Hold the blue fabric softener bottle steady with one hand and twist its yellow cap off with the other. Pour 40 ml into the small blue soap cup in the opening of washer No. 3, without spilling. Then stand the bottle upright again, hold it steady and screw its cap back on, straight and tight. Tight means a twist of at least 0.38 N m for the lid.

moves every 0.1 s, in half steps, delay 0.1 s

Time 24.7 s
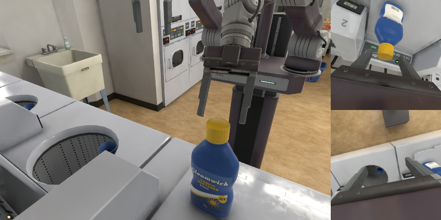C530 R489531436500600500582500443110e527497475 L526563341474577442591500459076e594505421

L492528477
L495518487
L498508494
hold
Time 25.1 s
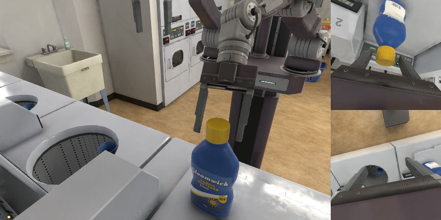C530 R490531436500600500582500443110e528496475 L524568338474577442591500459076e592510418

hold
L503498501498500501460
L503498501500500500460
L503498503500500500460
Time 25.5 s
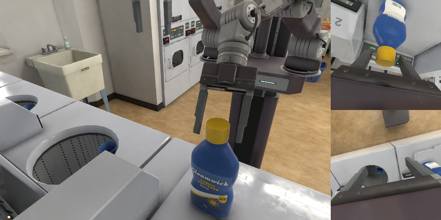C530 R490531436500600500582500443110e527497475 L524568338474577441591500459059e592510418

L503498503500500500460
L503498501500500500460
L504498501500500500490
L504496501500500500490
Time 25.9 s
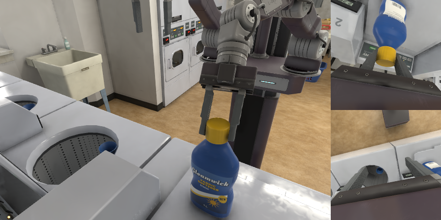C530 R489531436500600500582500443110e527497475 L524568338474577441591500459048e591510418

L504488501500500500490
L504476501
L503460503
L502454506
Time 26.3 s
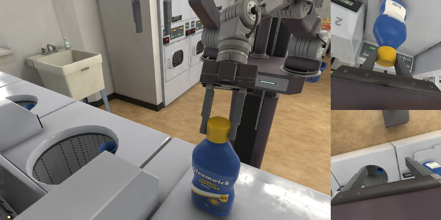C530 R489531436500600500582500443110e528496475 L524565337474577442591499459048e592510418

L503460508
hold
hold
hold
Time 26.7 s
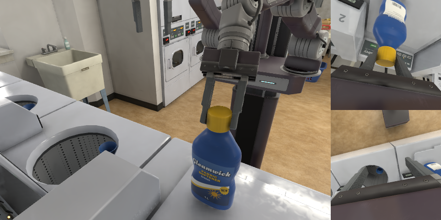C530 R489531436500600500582500443110e528496475 L524561338474577442591500459048e592509418

hold
hold
R516522492498510490500 L510492528498500501500
R527550480497524480500 L515490554
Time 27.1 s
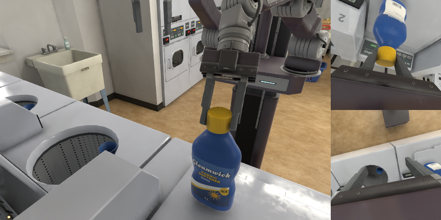C530 R490533435503600500580498441110e527496475 L524561339474576441591499459048e593507420

R538574469497536469500 L523492581
R546586464498544460500 L529492596
R551592458500548453500 L533496603
R554592455501550451500 L535496607501498497500
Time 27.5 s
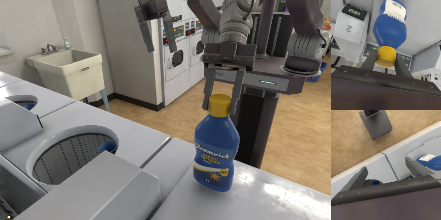C530 R500553426533594494551477418110e524499474 L530561360473576441591500459048e600494431

R555590452504550447500 L537498608
R552588451506550447500 L537498606
R550584450507550449500 L532510593
R550582450507550449500 L527524573
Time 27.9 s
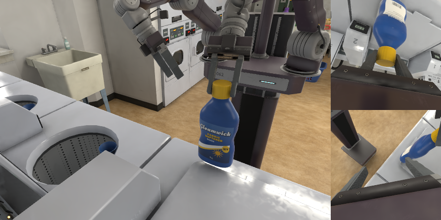C530 R511571416561577481509470405110e517508470 L536563380474576441591499459048e608486443

R547580449509550448500 L518538543
R542578446511550449500 L509546518
R540574447510548452500 L503538503500500500500
R537568450511544454500 L504528501500500500540
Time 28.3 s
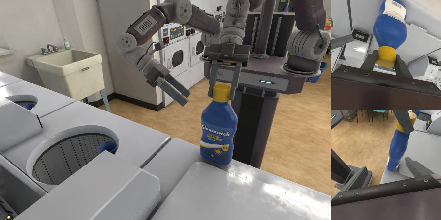C530 R518586406575556465471480406110e511520467 L537571383474576441591499459048e607487444

R532558459509538461500 L505510502500500500540
R526548467507532468500 L507498506500500500540
R520536473506526476500 L509474514500500500526
R514526480506518483500 L515450524
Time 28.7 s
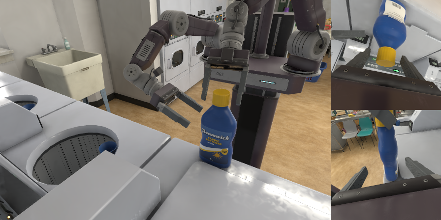C530 R523597398577539449446498416110e508529464 L538569385474576441591499459106e607486444

R509514490504510492500 L517430534501504497500
L517426536499512492500
L511444526497532475500
R503496501500500500500 L503468514499552462500
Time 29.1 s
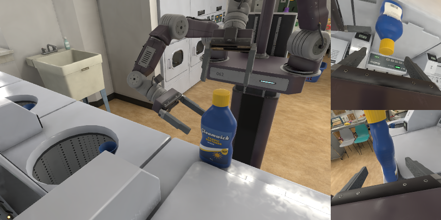C530 R524598397576538447443500418110e508530464 L540557391474578443586492450110e616482448

R500498500 L498484505499564456500
L497486503499568458500
L499486504500570460500
L504484505499570462500
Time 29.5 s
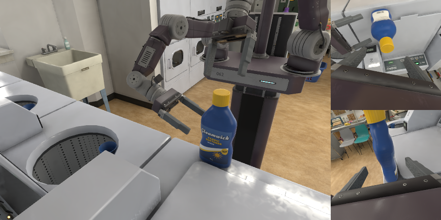C530 R524598397576538447443500418110e508531464 L539554392474586455547471417110e615483446

L507484506500572464500
L507486506500572466500
L508488505501574468500
L510488503502574470500
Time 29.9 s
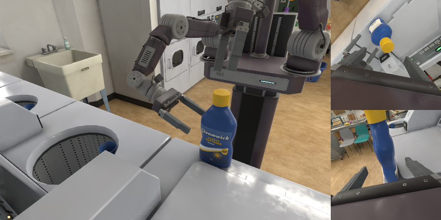C530 R524598397576538447443500418110e508530464 L540551393477592469492466406110e613484443

L512488504502574471500
L514490503503576473500
L515490505504576475500
L517490505504576475500
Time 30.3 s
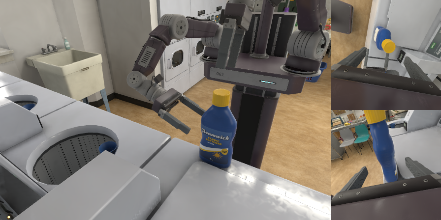C530 R524598397576538447443500418110e508530464 L542549393482597483438475425110e609487438

L518490504504576477500
L520492501505576479500
L520492501506574481500
L522492501505570483500
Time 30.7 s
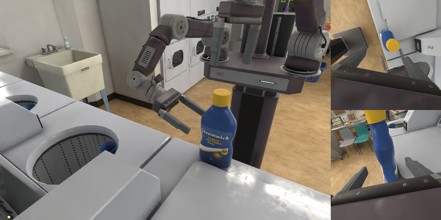C530 R524598397576538447443500418110e508530464 L546547394493600495404491475110e604491433

L520494503505560485500
L516494503504550488500
L511496502504538492500
L511496500502526495500
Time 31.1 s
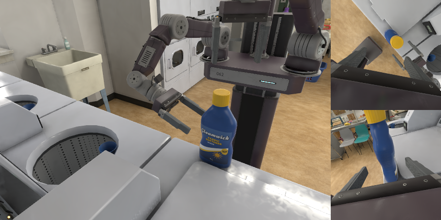C530 R524598397576538447443500418110e508530464 L549546394499600499400499508110e600495430

L509498501501514497500
hold
hold
hold
hold
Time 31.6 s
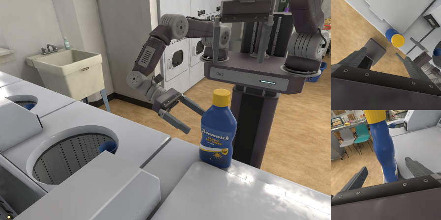C530 R524598397576538447443500418110e508530464 L549546394500600500401500512110e600495429

hold
R504496501
hold
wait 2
R518506491
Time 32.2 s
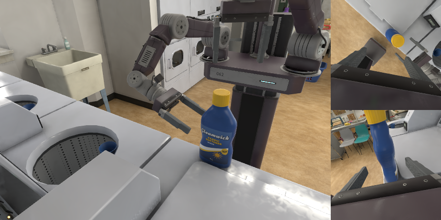C530 R524598397576538447443500418110e508530464 L549546394500600500401500512110e600495429

R535514479
R550524467
R558528460500498500486
R561530458
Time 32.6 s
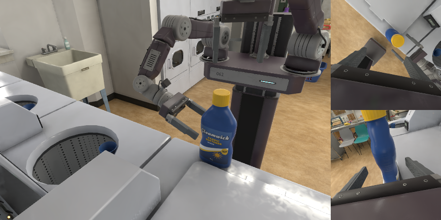C530 R533603390577537448444500417099e512532459 L549546394500600500401500512110e600495429

R560526459
R552522466
R541518472
R529514481
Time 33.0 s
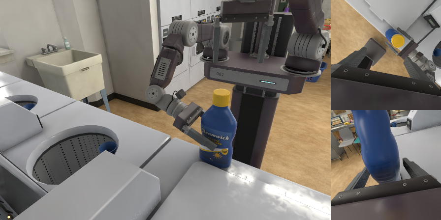C530 R544608382577537448444500417096e518536453 L550546394500600500401500512110e600495429

R519508489
R511502496
hold
R504500501
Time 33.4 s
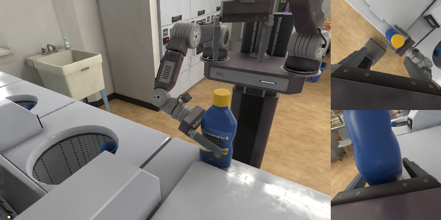C530 R546609381577537448444500417096e519537452 L549546394500600500401500512110e600495429

R504500501500500500460 L503498501
R504500501500500500460
R504500499500500500460
R502498499501500502460
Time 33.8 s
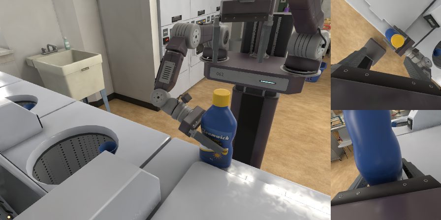C530 R546609381577537448444500417062e519537452 L549546394500600500401500512110e600495429

R503500501501500502460
R503498501498500501490
R503498501498500501490
R504500501500500500490
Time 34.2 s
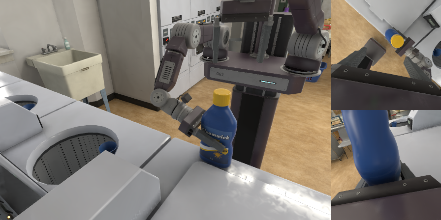C530 R546609381577537448444500417060e519537452 L549546394500600500401500512110e600495429

hold
hold
hold
hold
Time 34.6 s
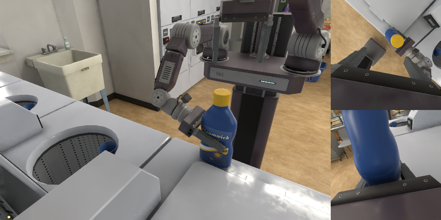C530 R546609381577537448444500417060e519537452 L549546394500600500401500512110e600495429

L493516494500500500464
L482534485
L472552476
L466560472
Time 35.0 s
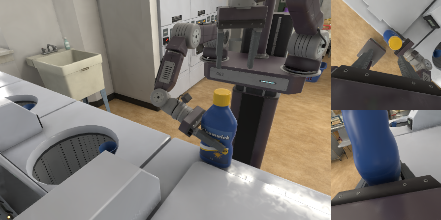C530 R546609381577537448444500417060e519537452 L545554390500600500401500512074e596499427

L466566472
L470568477
L482562485
L495554493
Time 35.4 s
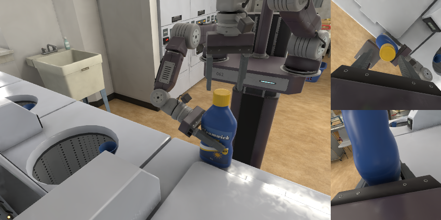C530 R546609381577537448444501417060e519537452 L539568386500600500401500512074e591507422

L502542499
L503530501
L503514501
hold
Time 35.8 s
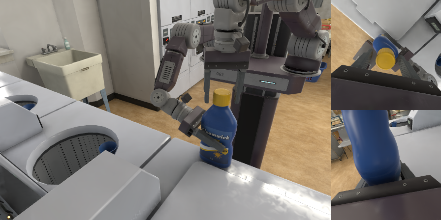C530 R546609381577537448444500417060e519537452 L539574386500600500401500512074e591507423

hold
L503498503500500500460
L503498503500500500460
L504498501500500500460
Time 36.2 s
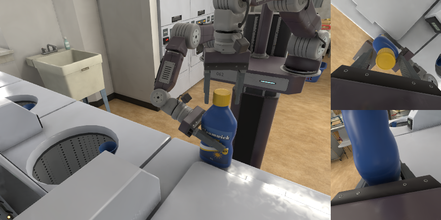C530 R546609381577537448444500417060e519537452 L539574386500600500401500512050e591506423

L504498501500500500460
L504498501500500500490
L503498501500500500490
L504498501500500500490
